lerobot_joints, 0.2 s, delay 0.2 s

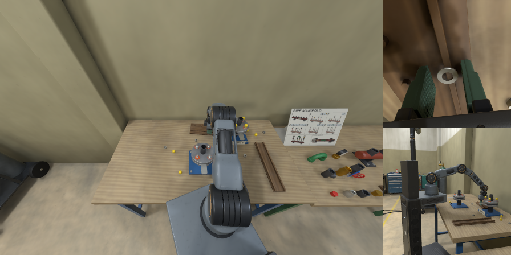R joints 24 66 67 1 48 93, 582 -230 851, 0 1 -100, -89 46 1, 33. Torso joints 583. Base. Head -21 48. Camera 14 138 1610, 63 -24 -74, -36 -93 0
{"j1.pos": 24.0, "j2.pos": 66.2, "j3.pos": 66.6, "j4.pos": 0.6, "j5.pos": 47.6, "j6.pos": 93.4, "grip.pos": 36, "t1.pos": 583.5, "forward.pos": 0.0, "left.pos": 0.0, "turn_left.pos": 0.0, "pan.pos": -20.9, "tilt.pos": 47.7}

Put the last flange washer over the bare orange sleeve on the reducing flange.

{"j1.pos": 23.9, "j2.pos": 66.2, "j3.pos": 66.6, "j4.pos": 0.6, "j5.pos": 47.6, "j6.pos": 93.4, "grip.pos": 0, "t1.pos": 583.5, "forward.pos": 0.0, "left.pos": 0.0, "turn_left.pos": 0.0, "pan.pos": -20.9, "tilt.pos": 47.7}
